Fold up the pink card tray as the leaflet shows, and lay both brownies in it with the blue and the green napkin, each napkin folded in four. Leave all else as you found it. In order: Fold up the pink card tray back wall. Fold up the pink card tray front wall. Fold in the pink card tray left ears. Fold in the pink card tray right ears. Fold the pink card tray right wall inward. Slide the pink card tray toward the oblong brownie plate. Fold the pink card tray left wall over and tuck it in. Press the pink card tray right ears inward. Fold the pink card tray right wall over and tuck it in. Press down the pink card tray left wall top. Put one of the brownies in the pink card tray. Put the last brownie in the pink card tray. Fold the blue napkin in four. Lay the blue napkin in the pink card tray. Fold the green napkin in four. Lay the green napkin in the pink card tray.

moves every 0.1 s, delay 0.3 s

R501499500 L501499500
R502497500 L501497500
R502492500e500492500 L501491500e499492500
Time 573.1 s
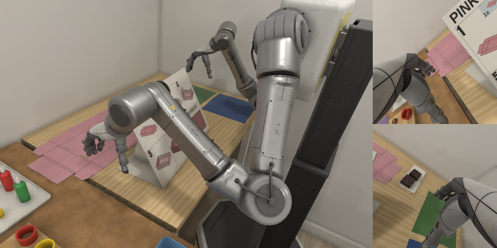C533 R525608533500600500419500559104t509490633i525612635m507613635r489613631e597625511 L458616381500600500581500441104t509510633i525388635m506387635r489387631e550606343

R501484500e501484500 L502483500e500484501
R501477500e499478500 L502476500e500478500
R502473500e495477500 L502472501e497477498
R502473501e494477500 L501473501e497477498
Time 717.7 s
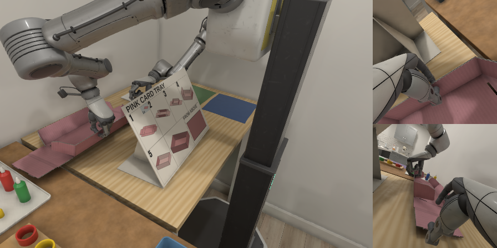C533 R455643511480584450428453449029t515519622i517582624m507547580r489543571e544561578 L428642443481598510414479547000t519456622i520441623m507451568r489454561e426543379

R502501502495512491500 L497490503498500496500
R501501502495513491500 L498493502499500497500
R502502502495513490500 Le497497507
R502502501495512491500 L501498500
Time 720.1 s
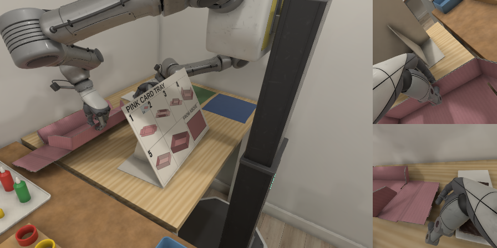C533 R457648516482571432420529552029t515519622i517582624m507547580r489543571e574589552 L426636444491599505413489548000t519456622i520441623m507451568r489454561e423540384

R502500501498505496500
R502501502496510492500
R502502501495512491500
R502502501495512491500
R503502502495513490500
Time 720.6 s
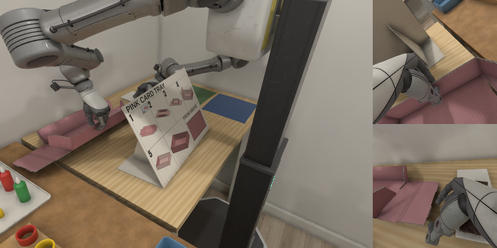C533 R458648516482571432422531554029t515519622i517582624m507547580r489543571e574589551 L426636444491599505413489548000t519456622i519441623m507451568r489454561e423540384

R503501502495513490500e494503493
R503501502495512490500
R502502502495512491500
R502502502495512491500
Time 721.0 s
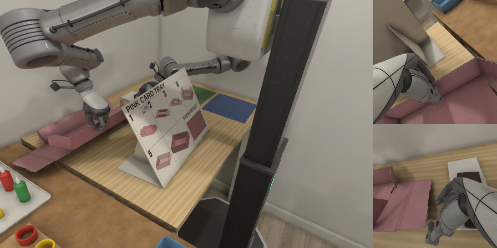C533 R458648517479569430438546564029t515519622i517582624m507547580r489543571e573592546 L426636444491599505413489548000t519456622i519441623m507451568r489454561e423540384

R503502502495512490500
R503501501495512490500
R502501502495513490500
R503502502495512491500
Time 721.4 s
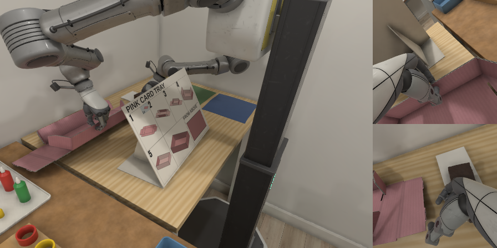C533 R458649518475566429457558569029t515519622i517582624m507547580r489543571e571593543 L426636444491599505413489548000t519456622i519441623m507451568r489454561e423539384

R503502502495512491500
R504503502495512490500i499502500
R504503502494513489500i498504500
R504504503494513489500i497506500
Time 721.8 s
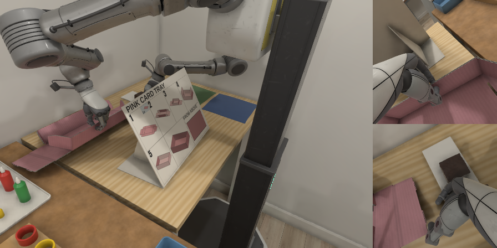C533 R459650518472565429479568570028t515519622i518581624m507547580r489543571e568595539 L426636444491599505413489548000t519456622i519441623m507451568r489454561e423539384

R505505503494513490500i496509501
R506506503494513490500i496511501
R506507502494512490500i495514502e490501496
R505508502495508493500i495517502
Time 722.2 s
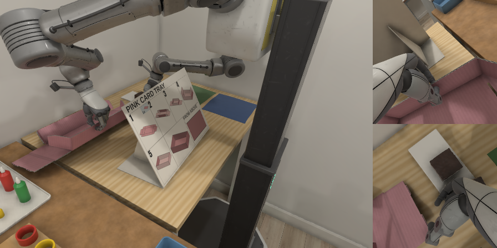C533 R459650519468564430501574567025t515519622i519575622m507547580r489543571e564596536 L426636444491599506413489547000t519456622i519441623m507451568r489454561e423539384

R505510501497503496500i495520502
R506511501i494522502
R506512500i494525503
R506513500i494528503
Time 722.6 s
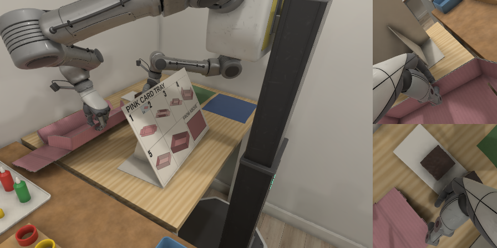C533 R459650520465564432519577561024t515519622i518571621m507547580r489543571e561596534 L426636444491599505413489547000t519456622i519441623m507451568r489454561e423540384

R506514500i493530502
R506515500i493533502
R506516500i492535502
R506518501i492538501
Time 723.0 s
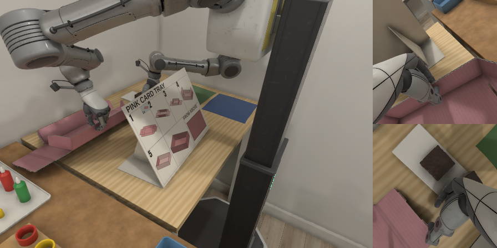C533 R459650520465565432520576562023t515519622i518570621m507547580r489543571e560596534 L426636444491599506413489547000t519456622i519441623m507451568r489454561e423540384

R506519501i492539501
R500500502500500500500t500504500i492536503 L500500502
R500500501i492538503
hold
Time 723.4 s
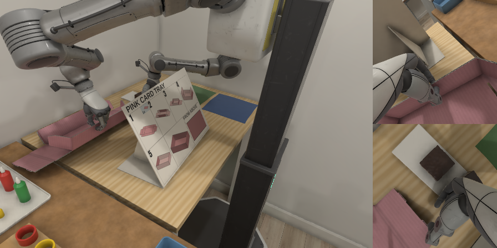C533 R459651520465566433520575563023t515519622i518570621m507547580r489543571e560596534 L426636444491599506413489548000t519456622i519441623m507451568r489454561e423540384

Ri494524499
hold
Ri495522499
Ri495521498
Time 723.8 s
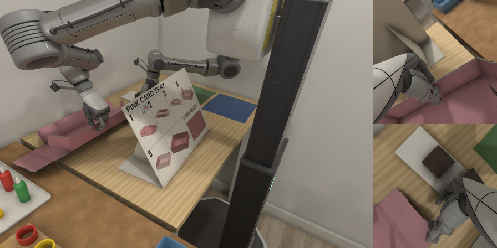C533 R458649519466568436521572566026t515522622i516582625m507547580r489543571e559596533 L426636444491599506413489548000t519456622i519441623m507451568r489454561e423540384

Ri495520498
Ri495519498
Ri496519499
R503506503t499496500i495523498
R502500502i495523498
R500493502
R499487502i496519498
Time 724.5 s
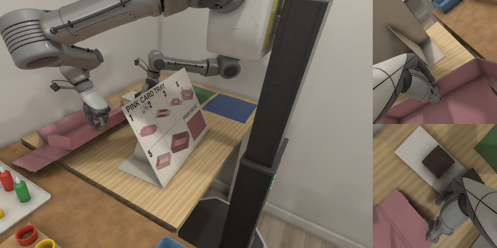C533 R458649520466568435521573565024t515523622i516581625m507547580r489543571e559596533 L426636444491599506413489548000t519456622i519441623m507451568r489454561e423540384

R499484501498498501500i497510498
R497483500501493500500i499495500
R495484500505487498500i502483501
R494486500506483497500i502482501
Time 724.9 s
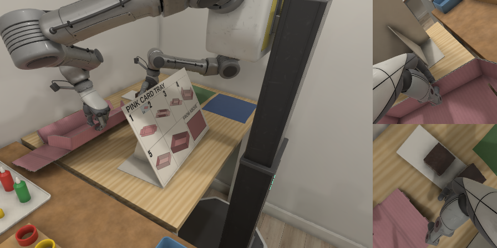C533 R457646520466567434521574564038t515519622i514601623m507547580r489543571e559596534 L426636444491599505413489548000t519456622i519441623m507451568r489454561e423540384

R494487501506483496500i502488500e476486519
R494487502507483496500
R494487502507483496500
R495487501506483497500i500499500
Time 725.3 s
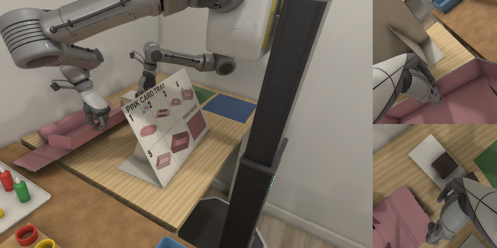C533 R456640520478571433512570570032t515519623i516588624m507547580r489543571e553593538 L426636444491599505413489548000t519456622i519441623m507451568r489454561e423540384

R495487500506483497500
R493491500506483500500
R492495500505483502500
R492498501504483504500
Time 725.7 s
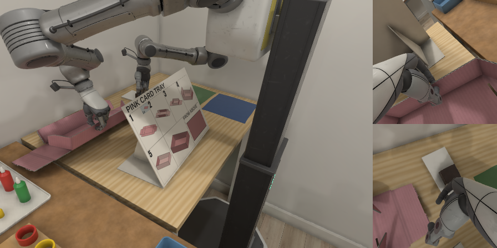C533 R454635521498578438498562578030t514519622i517583624m507547580r489543571e544588544 L426636444491599505413489548000t519456622i519441623m507451568r489454561e423540384

R492498501504483504500
R493497500504484504500
R493497500504484505500
R492497500504483505500e492490510
